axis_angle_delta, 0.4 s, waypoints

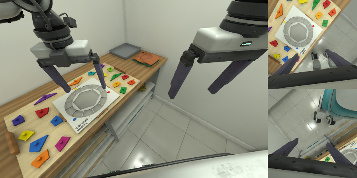R 301 -220 309, 0 0 -100, 0 100 0, 128. L 416 144 262, 0 0 -100, 0 -100 0, 128. Base. Camera 148 -12 521, 66 -9 -74, -14 -99 0

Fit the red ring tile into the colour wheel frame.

right position: 0.1 0.1 0.0; rotation: -0.89 0.46 0.02 0.1
left position: -0.1 0.2 0.0; rotation: -0.88 -0.48 0.09 0.2
base: 2.8 0.0 -0.3
